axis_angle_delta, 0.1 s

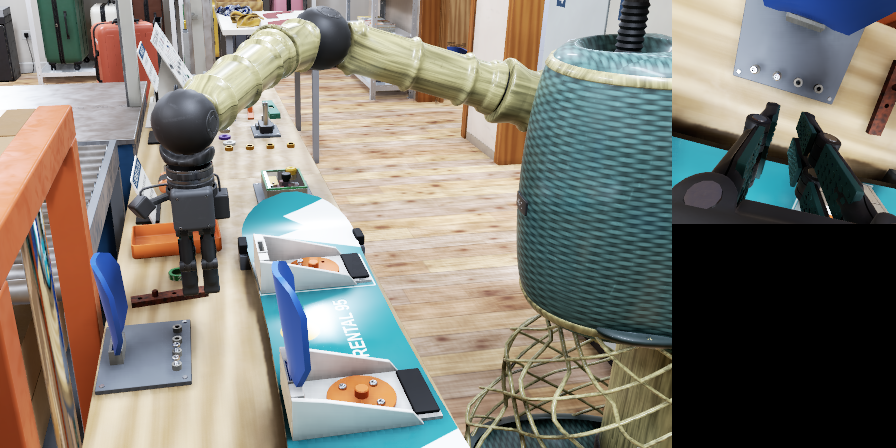R 742 276 121, -2 -1 -100, 17 -99 1, 22. Base. Camera 570 1203 600, -2 -92 -39, -100 2 0

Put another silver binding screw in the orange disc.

position: 1.4 1.9 -4.0; rotation: 0.45 -0.89 -0.07 0.6
base: 0.0 0.0 0.0
